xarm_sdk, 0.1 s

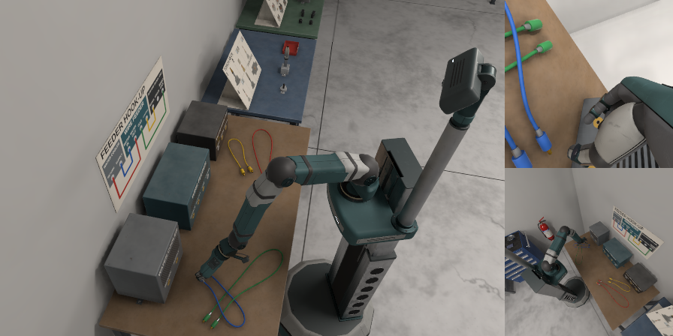R 660 111 947, 34 -34 -88, 72 70 0, 21, tips 15 22 124, 15 72 125, 6 43 74. Base. Camera 632 884 2438, -13 -65 -75, -99 15 4
arm.set_servo_cartesian([659.6, 111.1, 946.9, 180.0, 28.8, 134.1])
arm.set_gripper_position(185)
arm.move_thumb(14.6, 21.7, 124.5)
arm.move_index(15.1, 71.7, 125.3)
arm.move_middle(6.1, 43.5, 74.3)
base.move(0.0, 0.0, 0.0)

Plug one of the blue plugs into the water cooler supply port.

arm.set_servo_cartesian([667.6, 108.4, 928.1, 179.9, 31.0, 135.6])
arm.set_gripper_position(183)
arm.move_thumb(14.5, 21.9, 124.2)
arm.move_index(14.8, 71.8, 125.1)
arm.move_middle(6.0, 43.7, 74.9)
